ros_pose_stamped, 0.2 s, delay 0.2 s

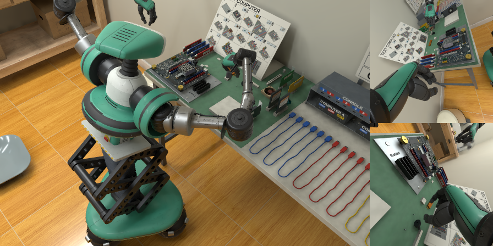R 561 -150 944, 40 1 -92, -8 100 -2, 21, tips 15 21 125, 15 72 126, 7 43 74, -10 40 66, -21 39 60. L 455 364 1025, 1 0 -100, -49 87 -1, 13, tips 15 -33 125, 24 -61 126, 7 -61 126, -10 -41 66, -21 -39 59. Base. Camera -416 -951 1964, 44 51 -74, 76 -65 -1
right_pose: {position: {x: 0.5613, y: -0.1498, z: 0.9441}, orientation: {x: -0.043, y: 0.978, z: -0.001, w: 0.205}}
right_gripper: {position: 0.0215}
right_thumb: {thumb_x: 0.0151, thumb_y: 0.0213, thumb_z: 0.1248}
right_index: {index_x: 0.0150, index_y: 0.0724, index_z: 0.1257}
right_middle: {middle_x: 0.0066, middle_y: 0.0432, middle_z: 0.0739}
right_ring: {ring_x: -0.0097, ring_y: 0.0399, ring_z: 0.0659}
right_little: {little_x: -0.0212, little_y: 0.0392, little_z: 0.0596}
left_pose: {position: {x: 0.4551, y: 0.3640, z: 1.0250}, orientation: {x: -0.254, y: 0.967, z: -0.001, w: 0.005}}
left_gripper: {position: 0.0131}
left_thumb: {thumb_x: 0.0154, thumb_y: -0.0326, thumb_z: 0.1247}
left_index: {index_x: 0.0240, index_y: -0.0609, index_z: 0.1261}
left_middle: {middle_x: 0.0067, middle_y: -0.0606, middle_z: 0.1255}
left_ring: {ring_x: -0.0097, ring_y: -0.0406, ring_z: 0.0660}
left_little: {little_x: -0.0214, little_y: -0.0395, little_z: 0.0595}
base: {forward: 0.0000, left: 0.0000, turn_left: 0.000}

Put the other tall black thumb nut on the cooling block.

right_pose: {position: {x: 0.6123, y: -0.1783, z: 0.9172}, orientation: {x: 0.110, y: 0.933, z: -0.029, w: 0.340}}
right_thumb: {thumb_x: 0.0152, thumb_y: 0.0213, thumb_z: 0.1248}
right_index: {index_x: 0.0152, index_y: 0.0724, index_z: 0.1257}
right_ring: {ring_x: -0.0098, ring_y: 0.0399, ring_z: 0.0660}
right_little: {little_x: -0.0207, little_y: 0.0392, little_z: 0.0595}
left_pose: {position: {x: 0.4552, y: 0.3644, z: 1.0248}, orientation: {x: -0.254, y: 0.967, z: -0.001, w: 0.005}}
left_gripper: {position: 0.0137}
left_thumb: {thumb_x: 0.0154, thumb_y: -0.0322, thumb_z: 0.1247}
left_index: {index_x: 0.0240, index_y: -0.0608, index_z: 0.1261}
left_middle: {middle_x: 0.0068, middle_y: -0.0599, middle_z: 0.1256}
left_ring: {ring_x: -0.0097, ring_y: -0.0406, ring_z: 0.0661}
left_little: {little_x: -0.0209, little_y: -0.0395, little_z: 0.0592}
base: {forward: -0.0001, left: 0.0000, turn_left: 0.000}
